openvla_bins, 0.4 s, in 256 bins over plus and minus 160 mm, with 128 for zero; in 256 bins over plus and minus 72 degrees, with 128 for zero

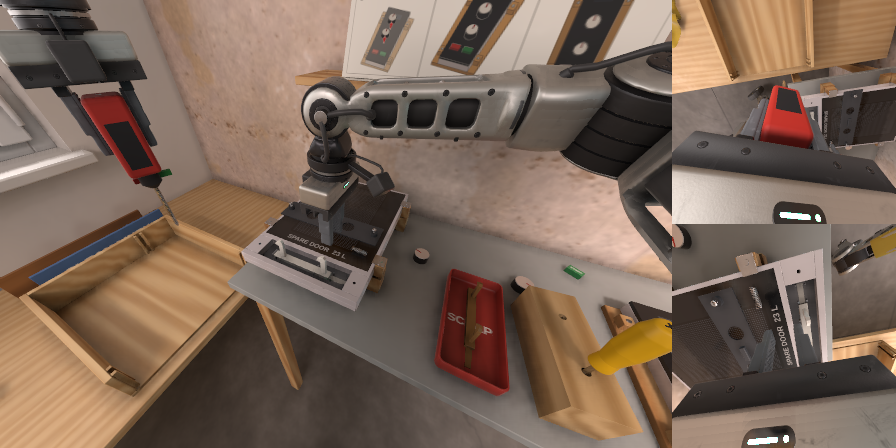R -7 14 414, -1 76 65, -45 58 -68, 27. L -302 -121 325, 0 77 64, 76 -42 50, 42. Base. Head 0 40. Camera 427, 0 -76 -64

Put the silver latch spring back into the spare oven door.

165 136 144 128 128 128 64 128 128 128 128 128 128 74 128 128 128 128 128
